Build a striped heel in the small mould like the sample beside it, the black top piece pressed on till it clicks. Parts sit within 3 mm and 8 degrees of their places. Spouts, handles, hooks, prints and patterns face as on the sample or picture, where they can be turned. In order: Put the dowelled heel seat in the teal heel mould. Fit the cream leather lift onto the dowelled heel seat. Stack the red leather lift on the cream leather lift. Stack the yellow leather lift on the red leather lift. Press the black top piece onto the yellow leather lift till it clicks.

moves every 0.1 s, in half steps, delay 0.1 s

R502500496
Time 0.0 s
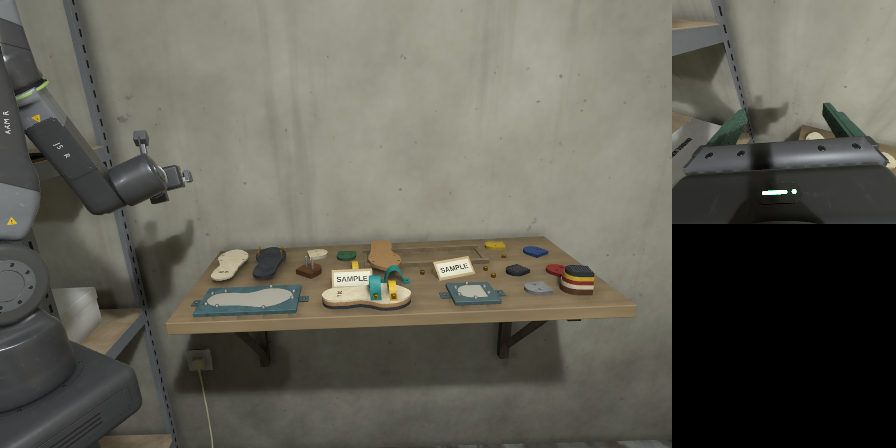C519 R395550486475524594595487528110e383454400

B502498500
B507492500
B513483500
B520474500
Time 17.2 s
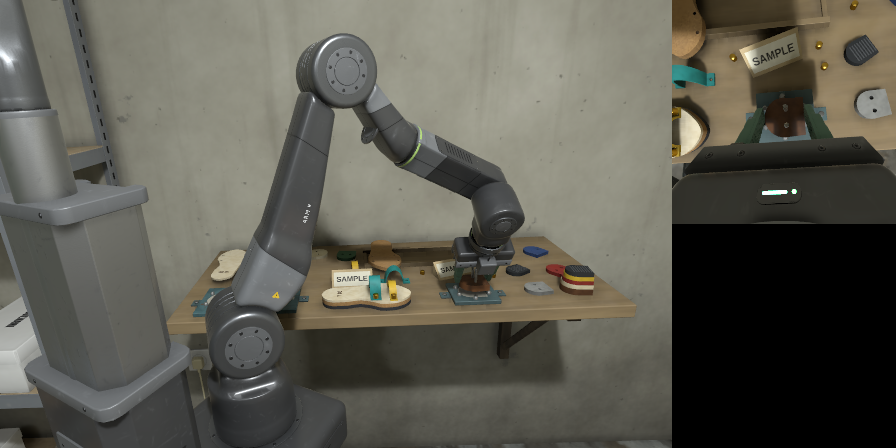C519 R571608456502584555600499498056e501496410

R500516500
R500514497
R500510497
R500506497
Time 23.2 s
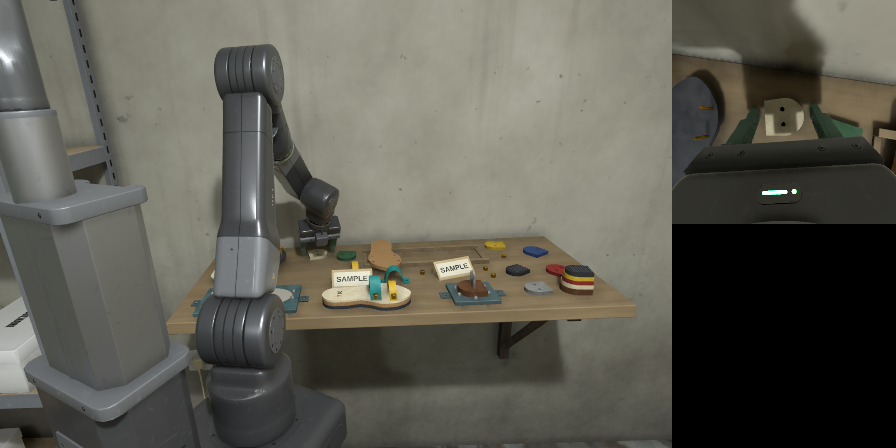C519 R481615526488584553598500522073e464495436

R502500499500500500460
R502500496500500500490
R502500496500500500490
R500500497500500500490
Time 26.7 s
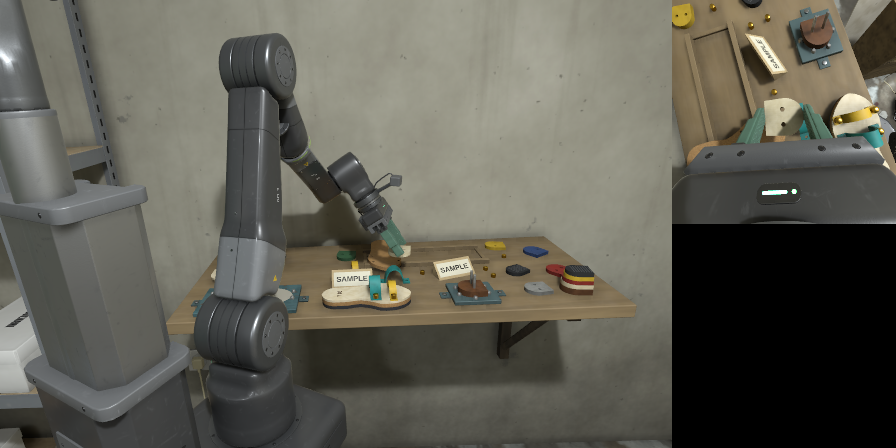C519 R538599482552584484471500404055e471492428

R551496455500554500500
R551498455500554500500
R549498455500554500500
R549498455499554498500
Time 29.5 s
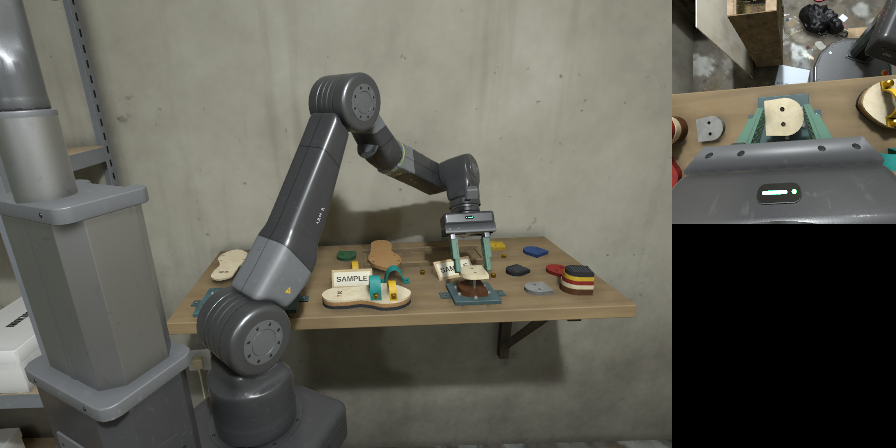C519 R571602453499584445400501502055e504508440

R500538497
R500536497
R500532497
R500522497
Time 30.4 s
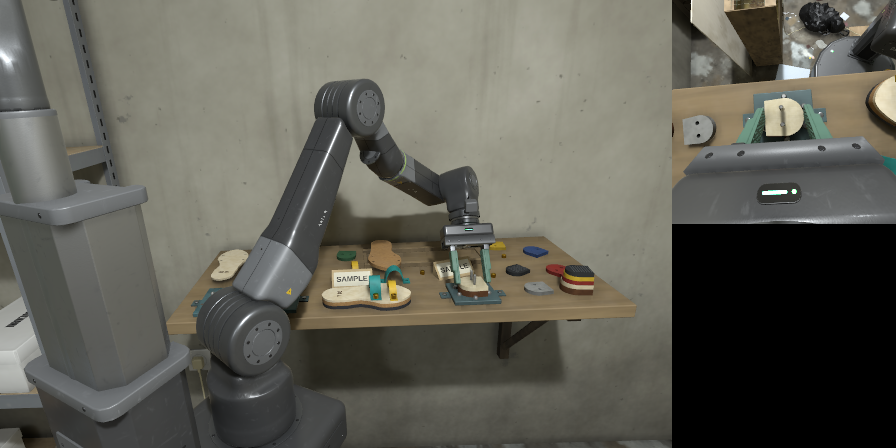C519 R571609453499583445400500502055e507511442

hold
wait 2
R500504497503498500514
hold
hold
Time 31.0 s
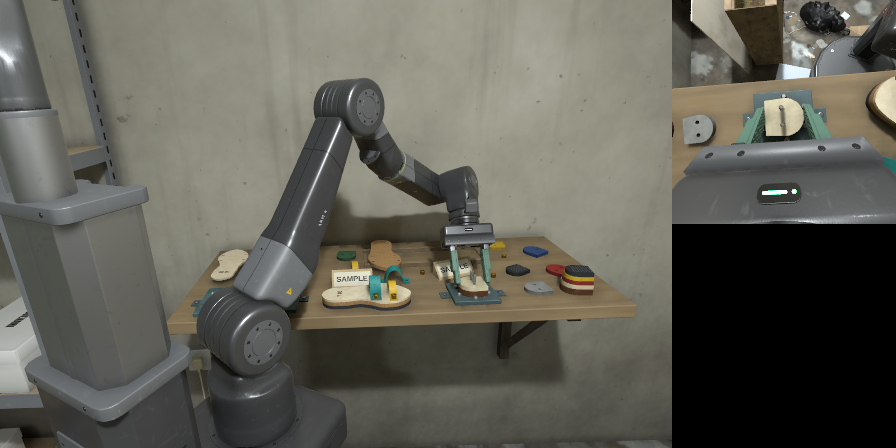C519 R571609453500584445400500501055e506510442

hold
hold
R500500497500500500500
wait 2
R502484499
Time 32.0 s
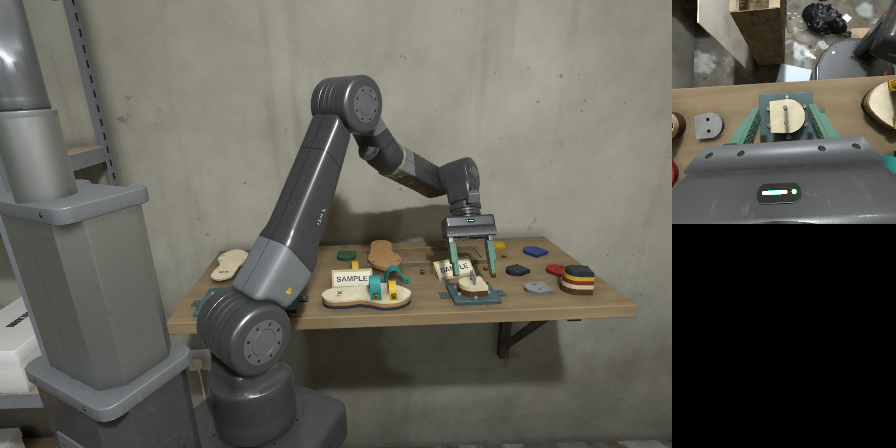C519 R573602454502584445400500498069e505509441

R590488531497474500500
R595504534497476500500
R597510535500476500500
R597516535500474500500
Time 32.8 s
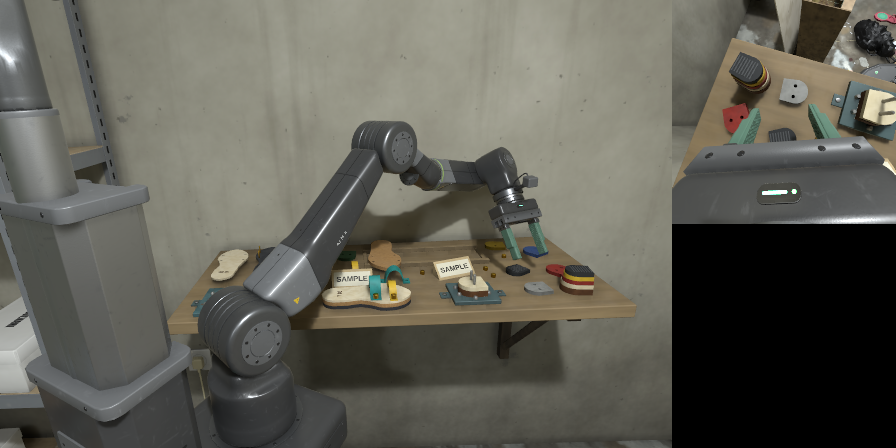C519 R612602470521582447408499462069e525532452

R579528530500478497500
R560522520500484500500
R539518511500488500500
R520514504
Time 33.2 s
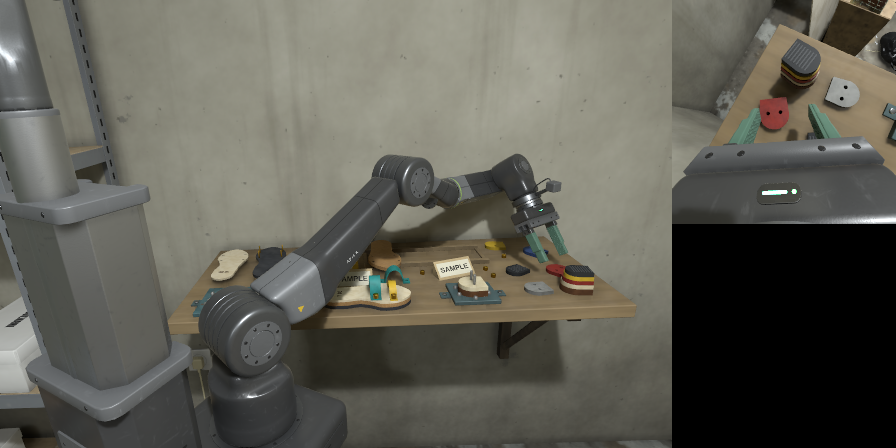C519 R629607477529582451414499448069e534551457

R506508500
hold
hold
hold
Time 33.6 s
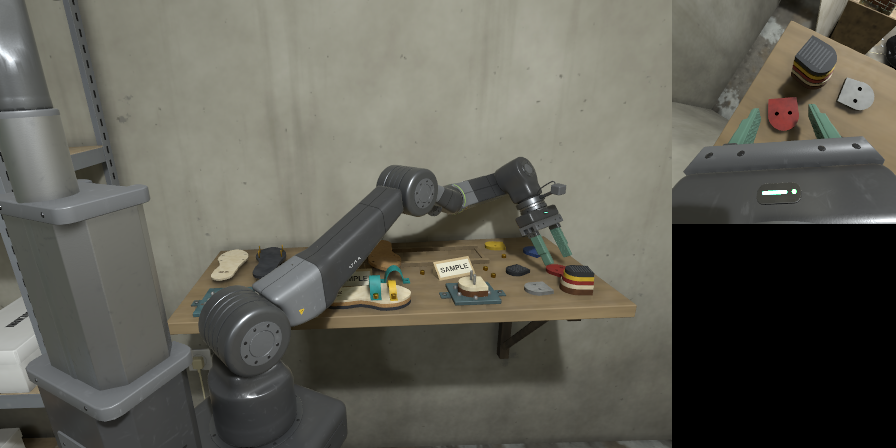C519 R632609478531582452416500446069e535554458

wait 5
R497502497
R496502495
hold
hold
hold
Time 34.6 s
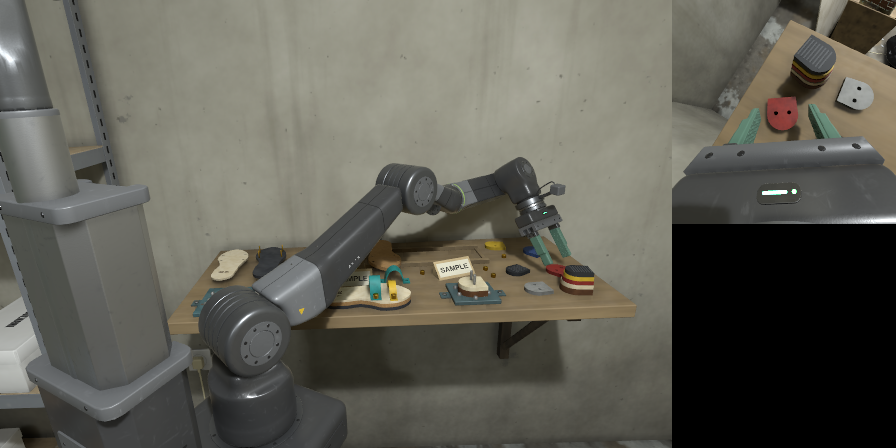C519 R631609478531582452416500446069e535554458

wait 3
R505514493
R509526489
R508530491500502500500
R502522496
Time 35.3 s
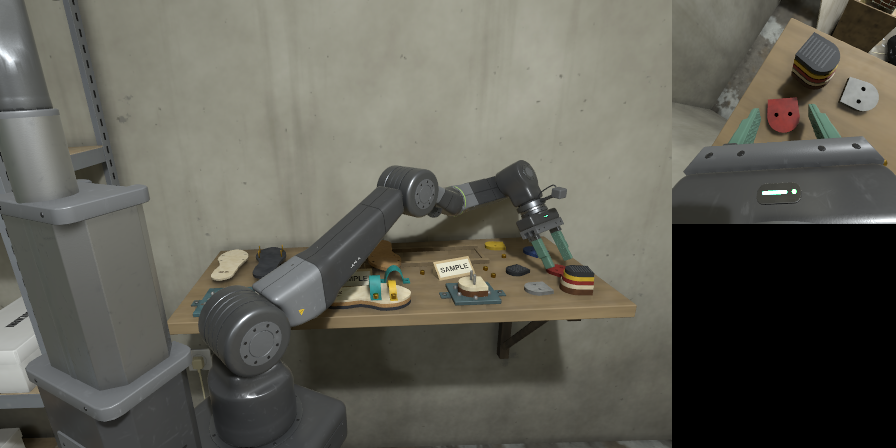C519 R632612477531582452416500446069e536555457

R499514498
hold
hold
R499500496500500500460
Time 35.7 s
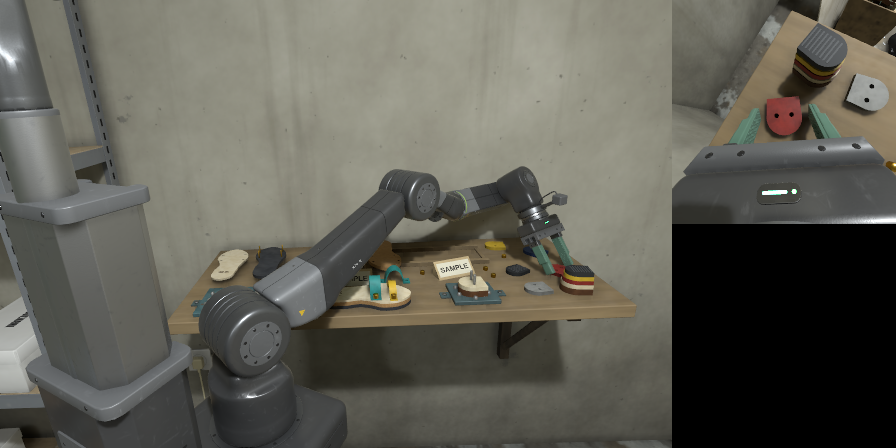C519 R633615477530582451415500447069e536557458

R499502496500500500460
R499502496500500500460
hold
R500500497502500499460
R500500497502500499490
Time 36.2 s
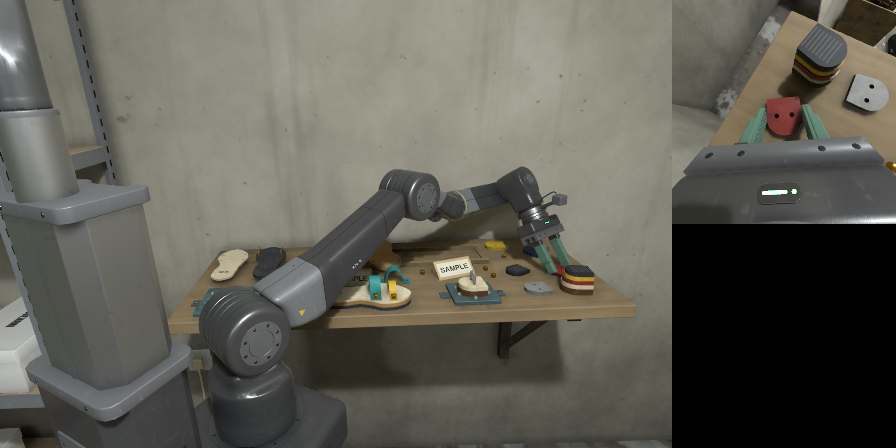C519 R633615477531582451415500447050e536557458

R499500496500500500490
R499502496500500500490
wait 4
R496486495500496500500
R490468495500490500500
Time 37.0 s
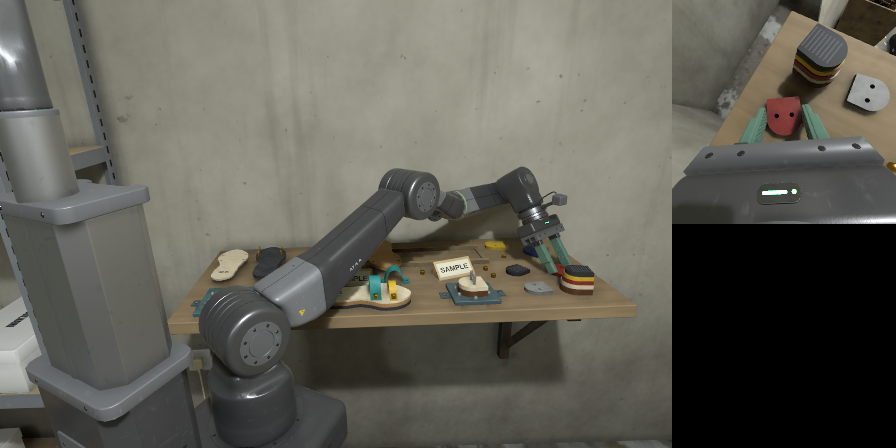C519 R633615477531582451415500447050e536556458

R473456487500480500500
R453456480501472502500
R437460473501468502500
R427472471500466500500
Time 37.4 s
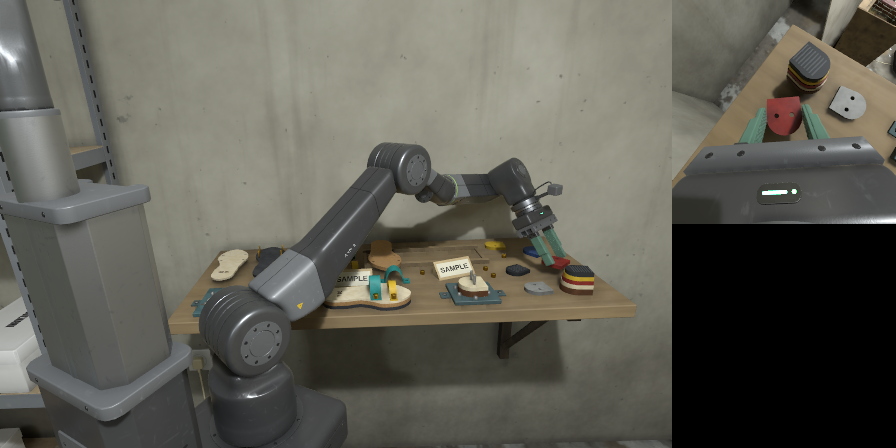C519 R627607475537582456424500435050e529538453

R423480469500466500500
R422482467501466502500
R422486467500466503500
R422488467498466501500
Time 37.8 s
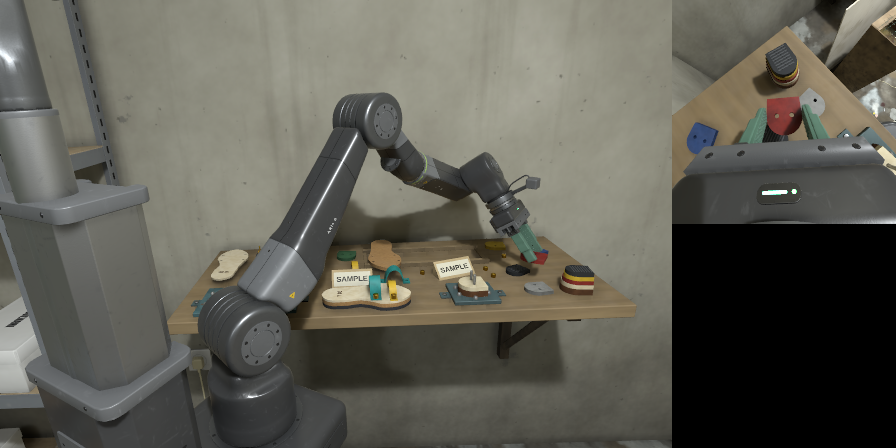C519 R611601469548582468443501418050e513514442

R423492469500466500500
R423492469501466502500
R422494467500466503500
R422494467501466502500
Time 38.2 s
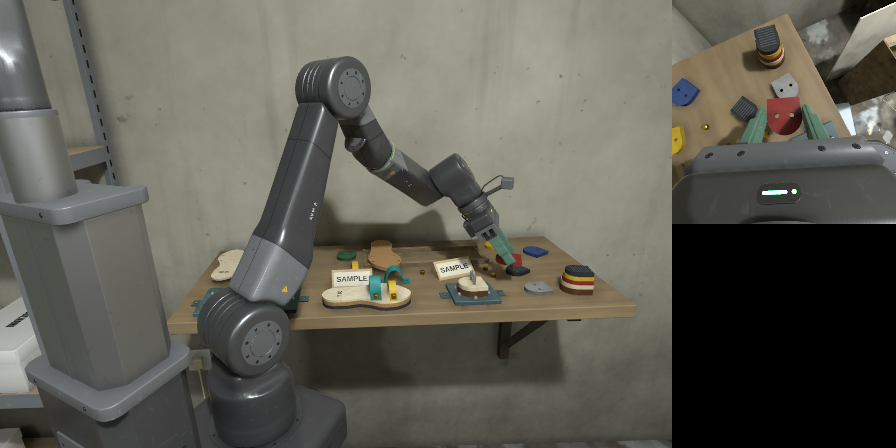C519 R594599462555582481467500406050e498500430

R424496470500466500500
R432500474500470500500
R450504479501478502500
R468504485501486502500
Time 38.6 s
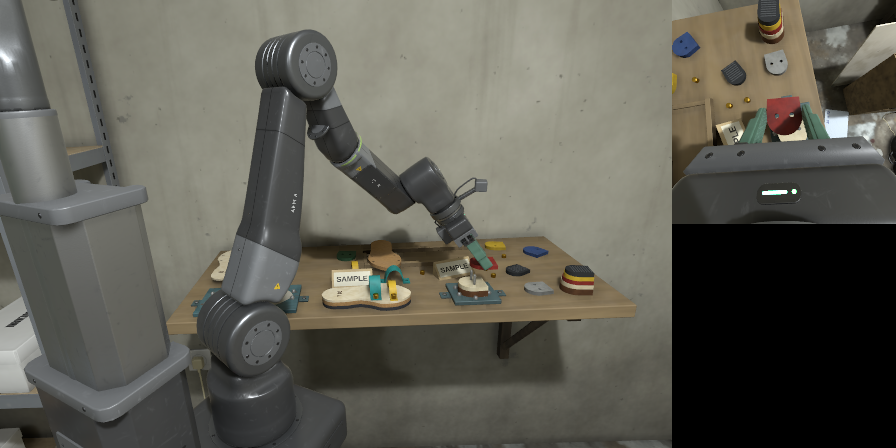C519 R577598456558581495491500400050e484492419

R484506490498492501500
R495506497
hold
hold
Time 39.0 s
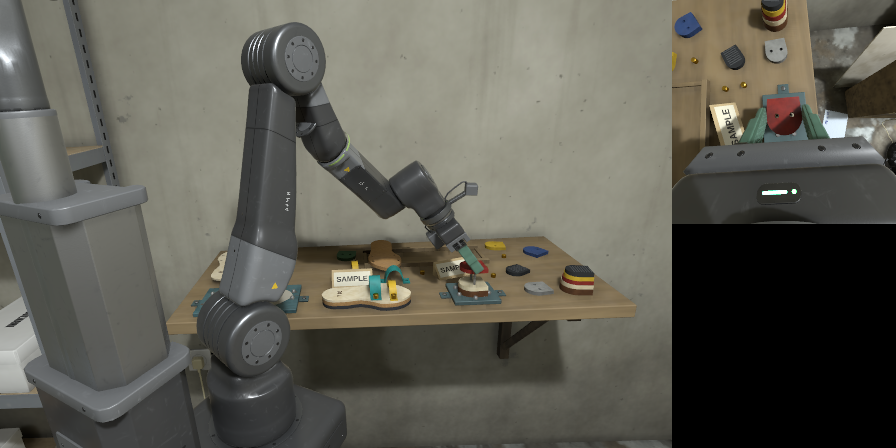C519 R572599455557582499499500400050e481491416

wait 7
R503500497
hold
hold
hold
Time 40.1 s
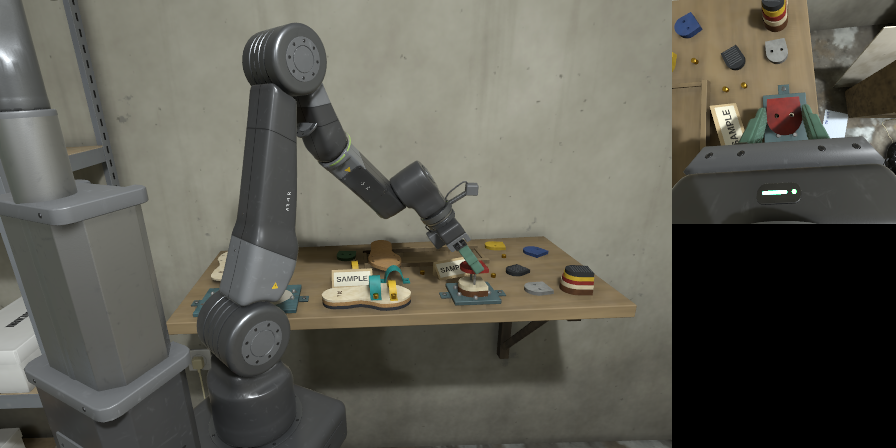C519 R573599455557582499498500400050e482491416

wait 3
R502506499
R502510499
R502512496
R502514496
R500522497
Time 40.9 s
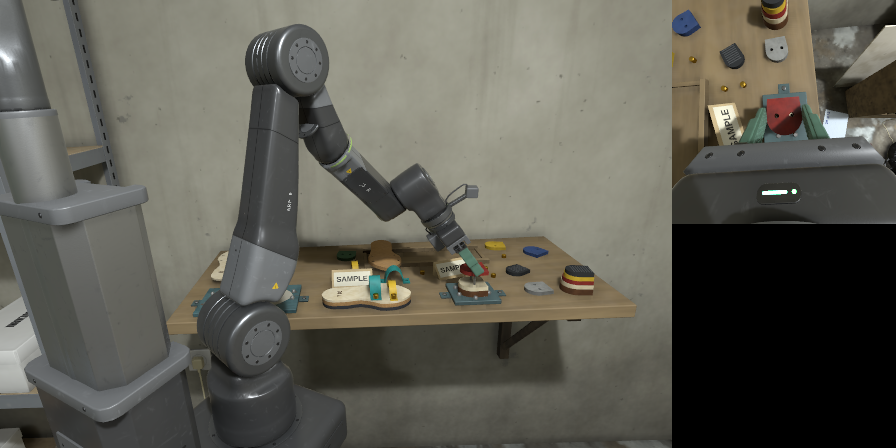C519 R573600455557582499498500400050e483491417

R502530499
R500538497
R500538497
R500526497
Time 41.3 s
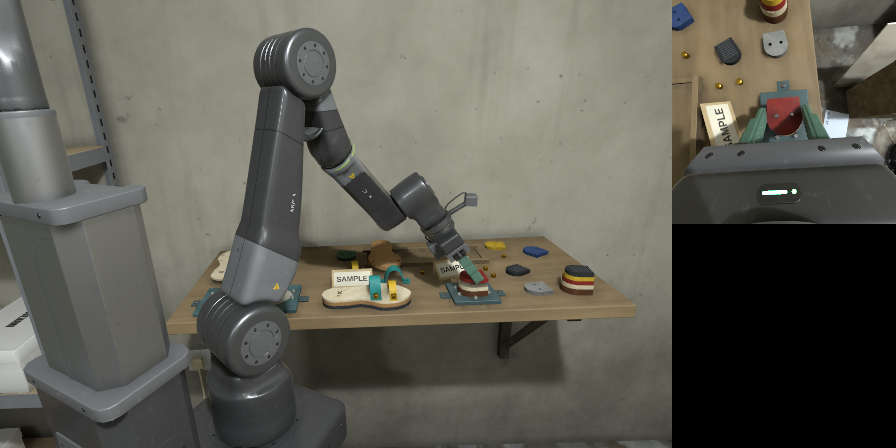C519 R573605455558582499498499400050e486493419

R500514497
R500508497
R500504497
R500502497
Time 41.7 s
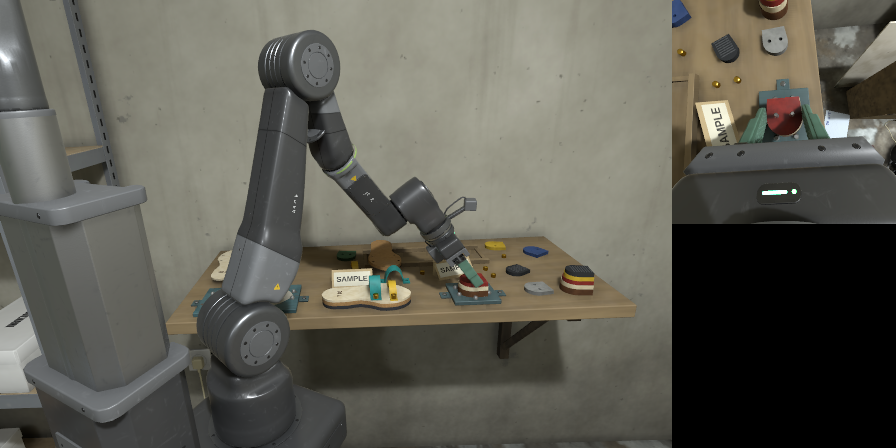C519 R573607455558581499498499400050e487493420

hold
hold
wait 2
R500502497501500502520
hold
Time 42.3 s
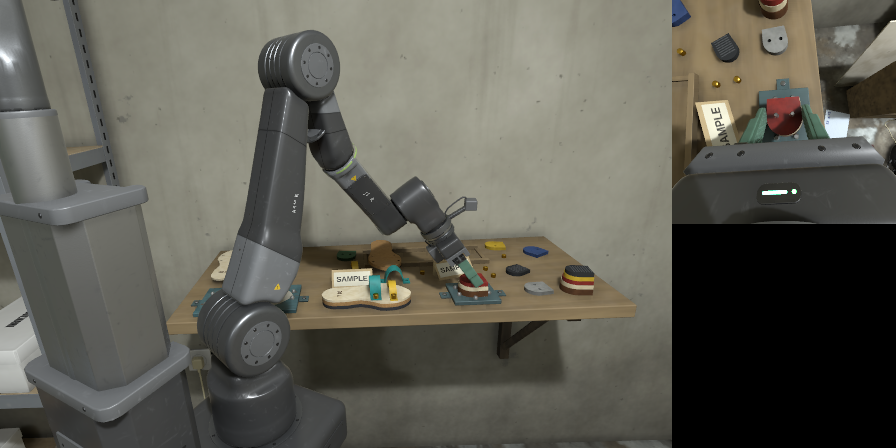C519 R573607455558582499499499400050e487493420

hold
hold
hold
hold
hold
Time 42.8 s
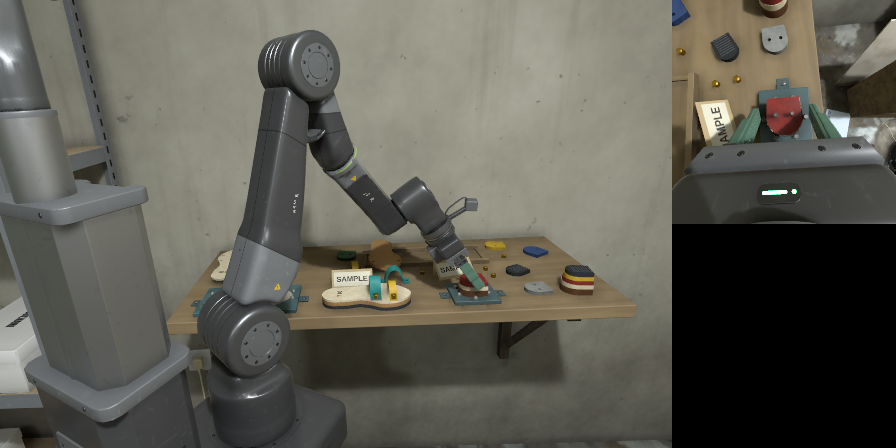C519 R573607455557582499498500400070e487493420

hold
R503486500500494500500
R505472506502488499500
R517464525500476497500
R528464547500466497500
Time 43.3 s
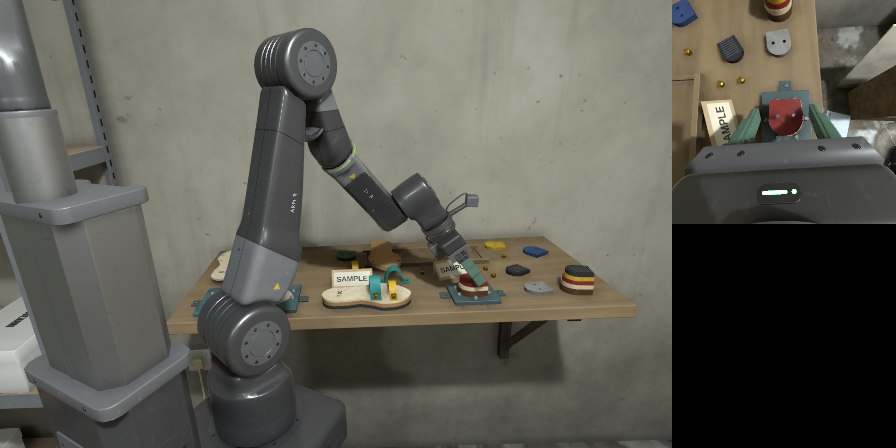C519 R573604456558582502503500400070e485492418

R539474567500458497500
R544486575500454497500
R544496575502456496500
R540500571503458497500
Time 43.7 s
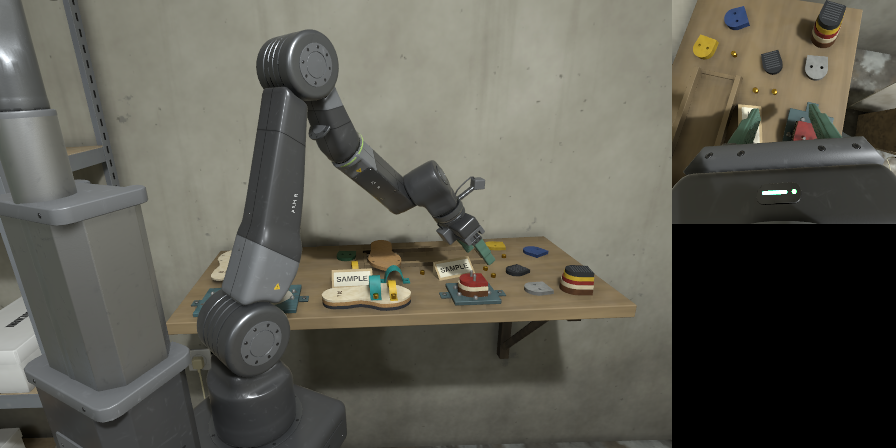C519 R581598469556581519532500405070e487493420

R538502562502460499500
R537506561500462497500
R535510562500462497500
R538512565503460497500
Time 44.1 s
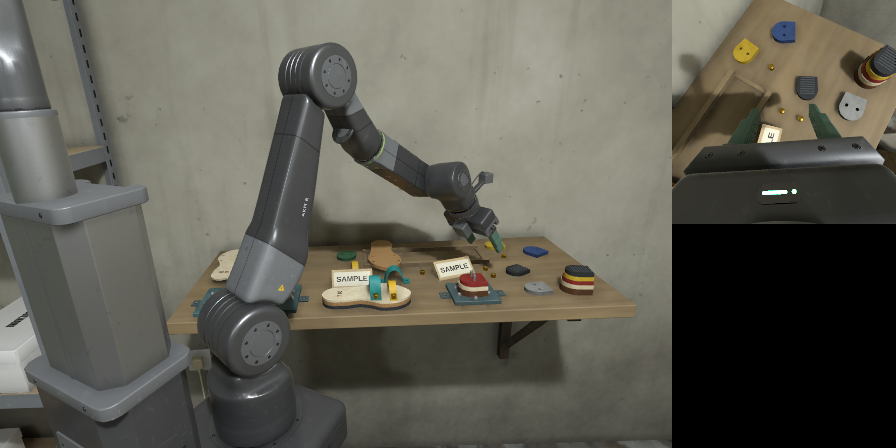C519 R589599485550579536559500419070e495498427

R540514571504456499500
R543516577504452499500
R545520583503450497500
R544522581503450497500
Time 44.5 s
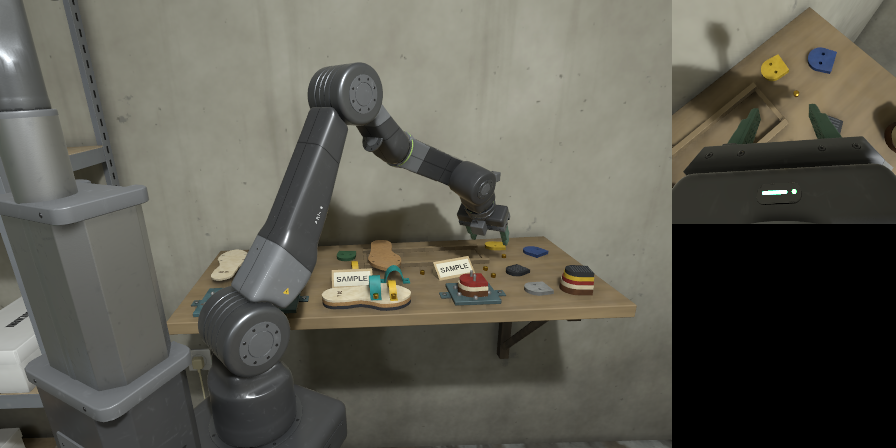C519 R598602501536578551581500442070e507506433

R540522571504454499500
R535520559504460499500
R524518543503470500500
R515514527503480500500
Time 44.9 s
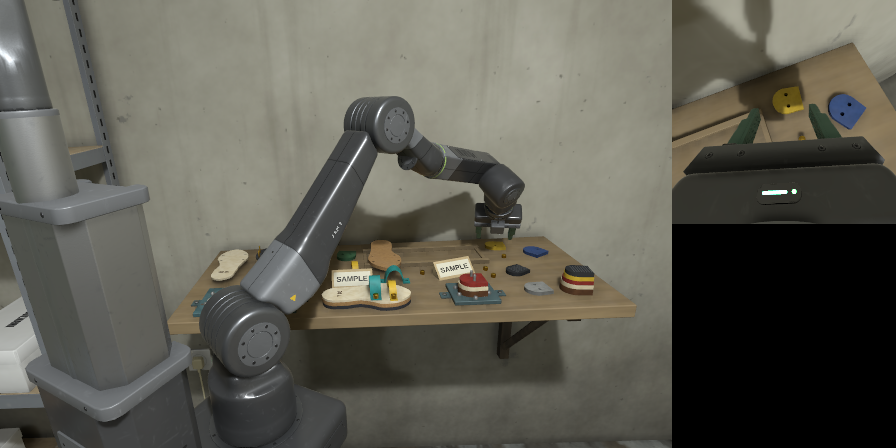C519 R607606517518576562596500472070e521520441

R508510509
R503508500
hold
hold
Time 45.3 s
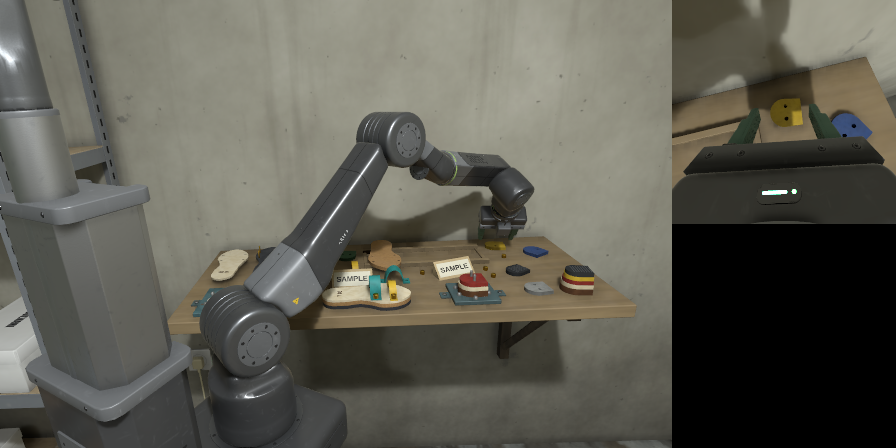C519 R609609521512575564598500481070e525526443

hold
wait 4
R505510509500498500500
R509522519499496498500
R506528513
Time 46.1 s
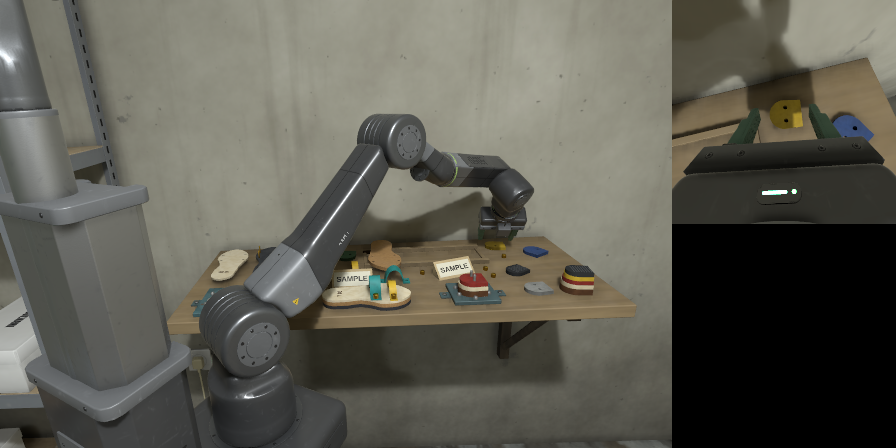C519 R609610523512576564598500482070e526527444

R501524502
R500514497
hold
hold
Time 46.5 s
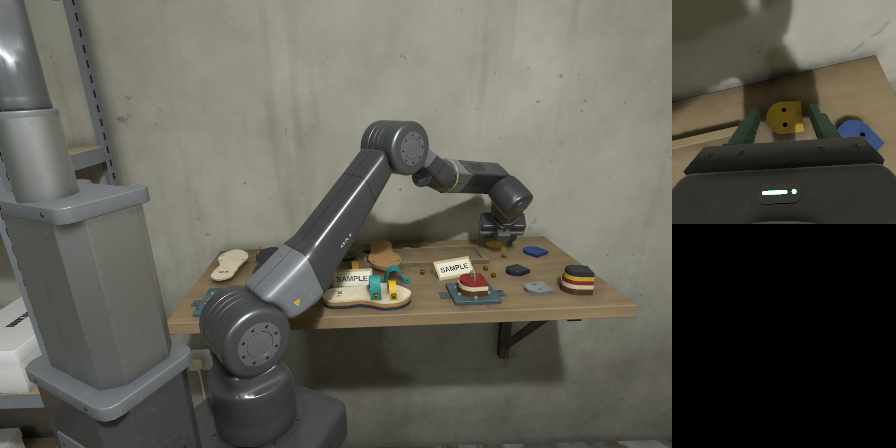C519 R610614524512576564598500483070e527530446

R500500497501500502460
R500500497501500502460
R500502497500500500460
R500500497500500500460
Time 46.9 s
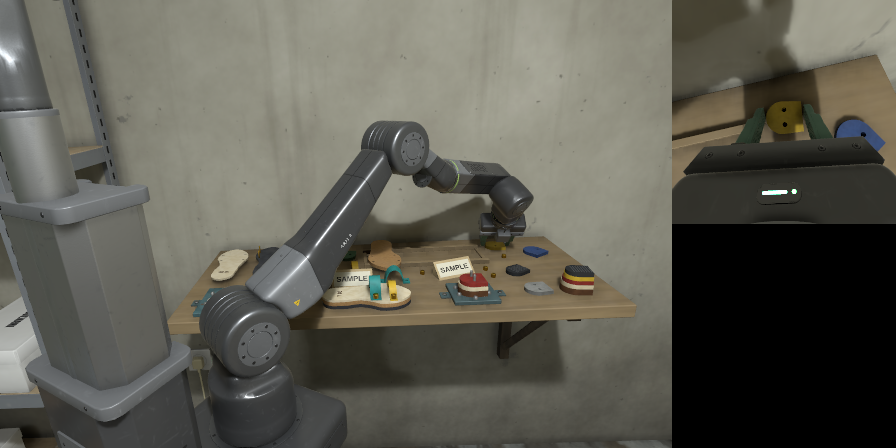C519 R610614524511576564598500483052e528530446

R500500497500500500490
R500500497500500500490
R500500497500500500490
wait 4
R498484494
R494468487500498500500
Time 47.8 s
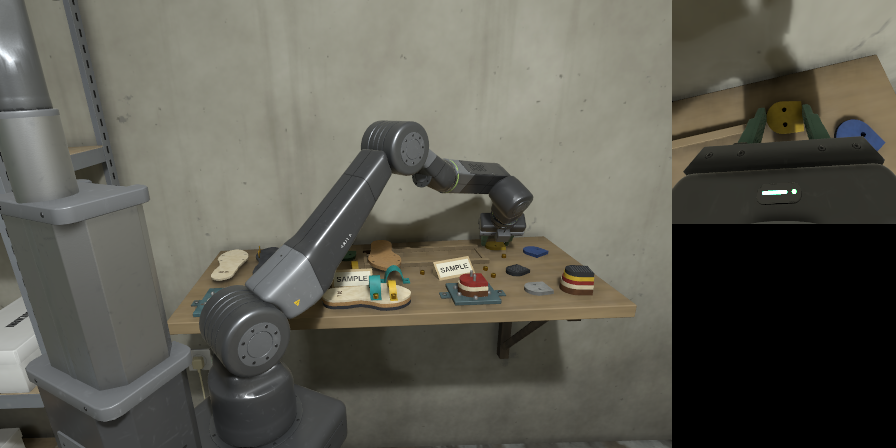C519 R610614524511576564598500483051e528530446

R481456463500496500500
R469456440500496500500
R460460423500496500500
R454470416500494500500
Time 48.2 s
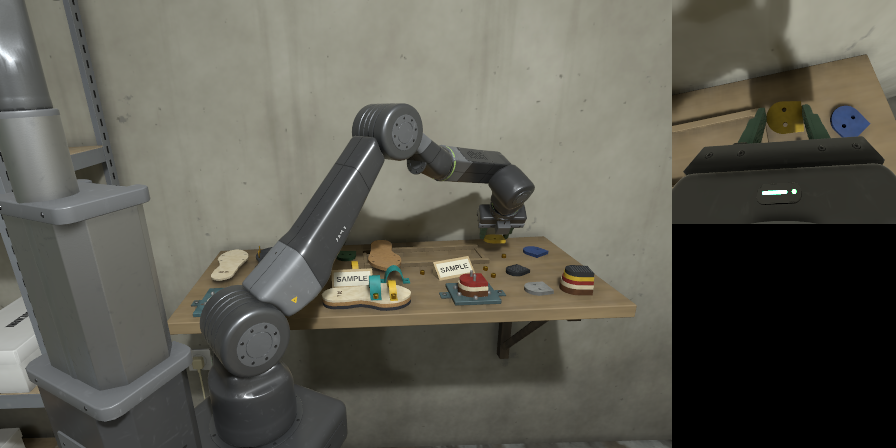C519 R605605515510576565599499485051e523522440

R452478412501494502500
R451482413501494502500
R452486412498494501500
R451488410498494501500
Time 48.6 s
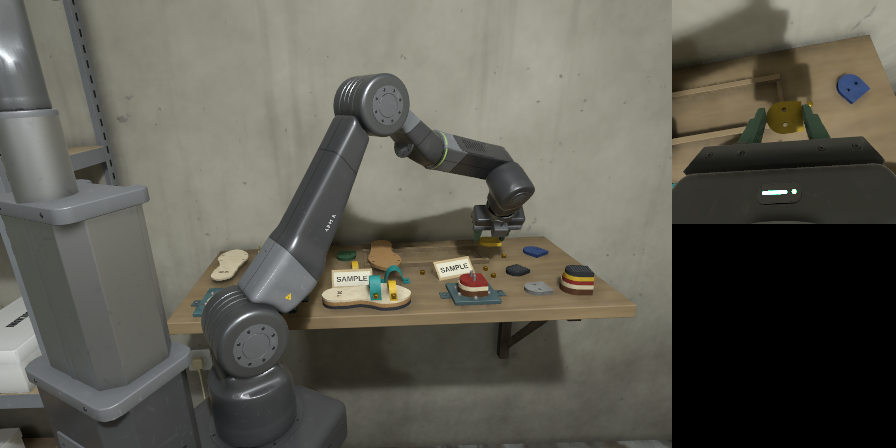C519 R594600496508575565599499489051e515509428

R451490410500494500500
R451492410500494500500
R451494410498492501500
R451496410498492501500
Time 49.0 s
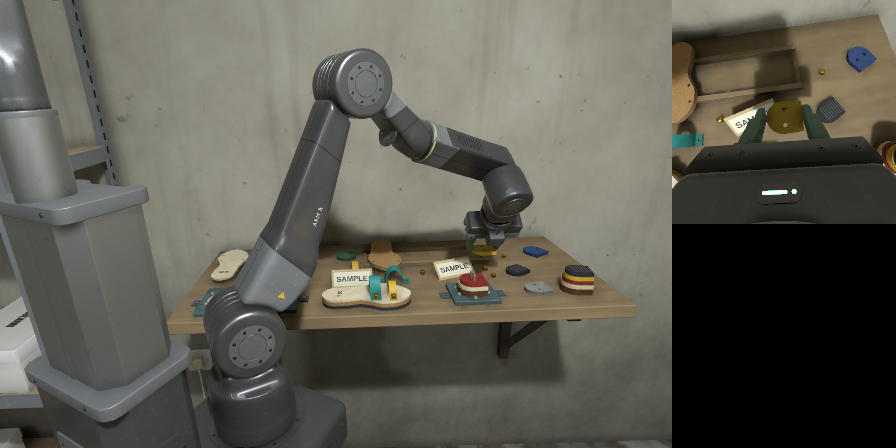C519 R583598477505575566600499493051e507501417

R455498415
R459498422500496500500
R469502440
R479504460500496503500
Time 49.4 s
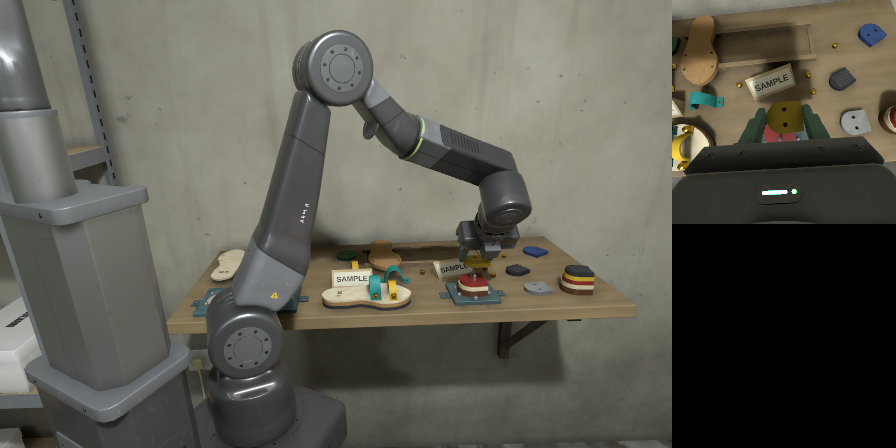C519 R573597460503575566600499497051e499495408

R491506481
R499506493
hold
R500502497
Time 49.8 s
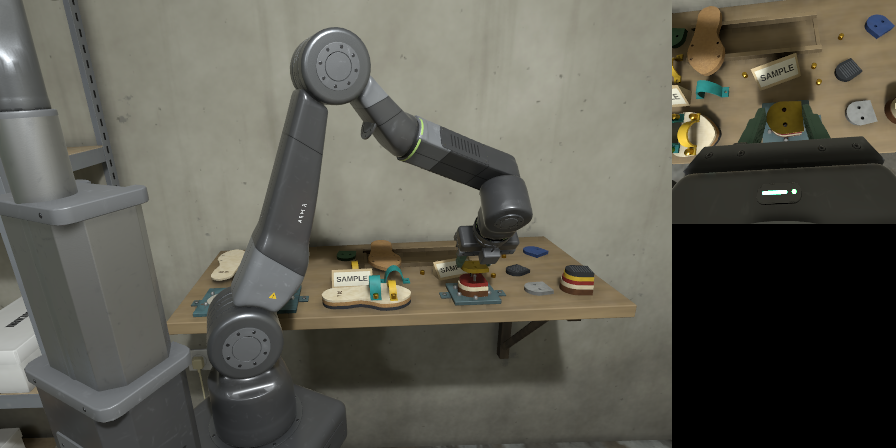C519 R572598457501576565600500498051e498495407

hold
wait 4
R502506499
R502510499500498500500
R502514499
